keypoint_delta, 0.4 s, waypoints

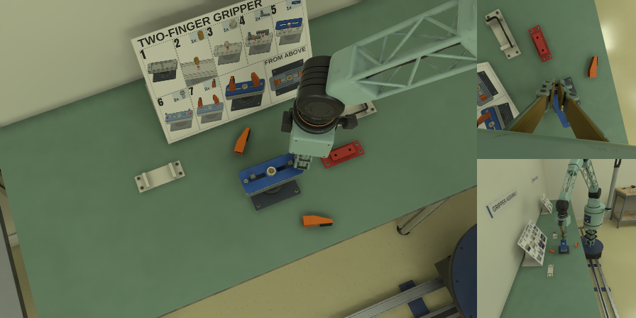R 140 1144 459, 0 100 0, -14 0 -99, 7. Base. Camera 1244, -1 93 37, 100 1 0

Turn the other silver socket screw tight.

R500500500501500510499500489 B500500500
